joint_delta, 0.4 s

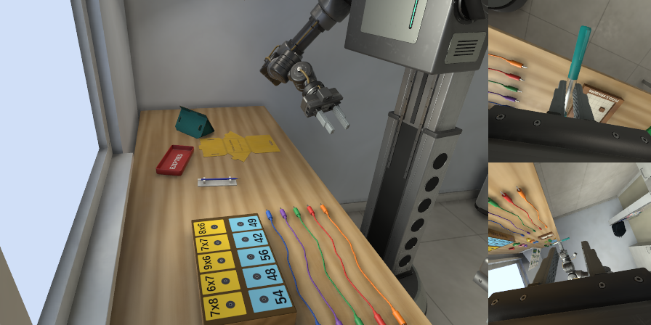R joints 28 28 -61 127 -49 -20 60, 288 54 956, -7 89 -45, -99 1 17, 40. L joints 45 71 -56 72 -77 -10 85, 412 636 871, 0 0 -100, 2 100 0, 13. Torso joints 818. Base. Camera 884 773 1323, -35 -80 -48, -92 38 3

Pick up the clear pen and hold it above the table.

R499501500501501500499500 L501499500503499498504487 B503500542
